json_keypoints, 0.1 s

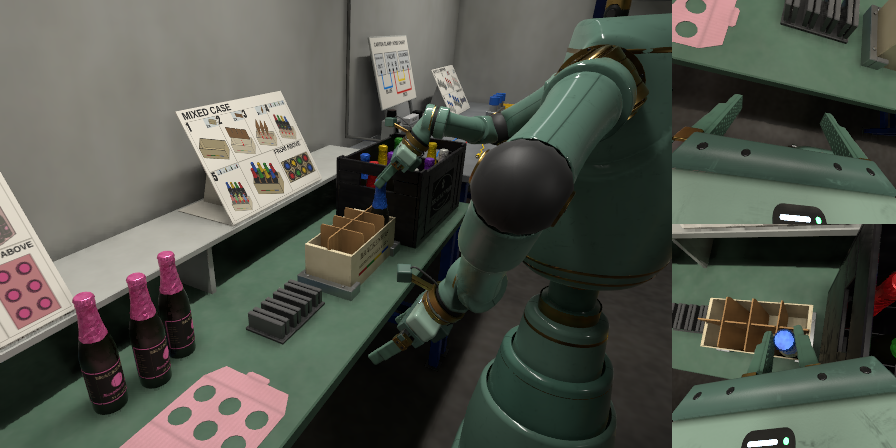R 501 -53 224, 58 19 -79, 31 -95 1, 28. L 280 369 84, 64 0 -77, 0 -100 1, 110. Base. Camera 42 994 610, 45 -79 -41, -87 -50 1
{"right": {"points": [431.0, -75.6, 318.8, 493.5, -30.4, 223.7, 508.5, -75.9, 224.0]}, "left": {"points": [202.6, 369.2, 175.9, 280.0, 304.0, 84.4, 279.5, 433.9, 83.7]}, "base": [0.0, 0.0, 0.000]}

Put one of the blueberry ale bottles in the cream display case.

{"right": {"points": [431.3, -75.4, 318.1, 490.8, -24.1, 222.3, 510.2, -82.8, 222.8]}, "left": {"points": [202.6, 369.0, 176.0, 280.1, 303.9, 84.4, 279.6, 433.8, 83.7]}}
